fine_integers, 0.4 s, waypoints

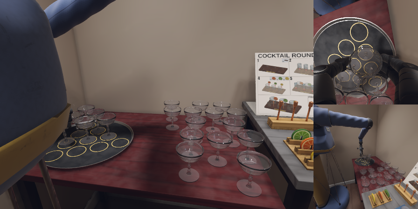R 616 255 124, 0 -1 -100, 36 93 -1, 80, tips 0 -53 177, 15 49 178, -15 50 178. Camera -13 -315 446, 92 20 -34, 21 -98 -3
61585,25480,12398,5755,30869,-95,7953,0,-5274,17652,1517,4856,17805,-1517,5003,17796

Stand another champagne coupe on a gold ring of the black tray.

61484,25477,11100,5738,30862,-71,6498,0,-4309,17564,1517,3988,17724,-1517,4113,17717
